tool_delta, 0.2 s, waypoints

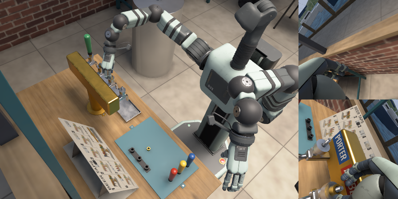R -135 958 832, 1 100 0, -25 0 -97, 25, tips 12 20 105, 20 58 106, 6 57 105, -8 34 54. L 270 694 247, -1 100 -1, 8 1 100, 81, tips 13 10 103, 18 -89 104, 3 -89 105, -11 -90 102. Base. Camera 1237, 5 81 58, 100 -7 0

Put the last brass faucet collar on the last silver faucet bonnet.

R521510481500500500503t500499500i500502500m500503500r500500500 L499500500500500500500 B500500500
